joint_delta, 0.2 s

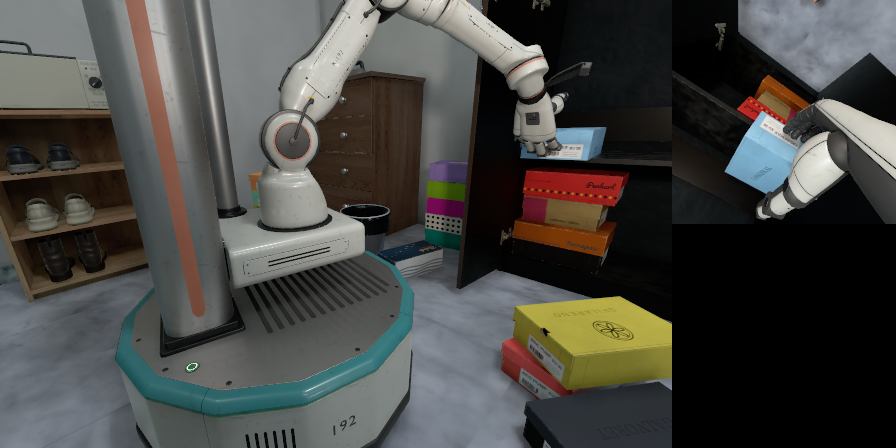R joints 12 30 85 -121 -26 -58, 903 -104 600, 98 18 -1, -1 -1 -100, 127, tips 21 -8 177, 30 141 178, 6 141 178, -18 142 172, -39 140 150. Torso joints 6. Base. Camera -168 -627 614, 45 84 -31, 88 -48 -4

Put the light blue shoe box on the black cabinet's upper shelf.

R495515472474494535501t500500500i500500500m500500500r500500500l500502499
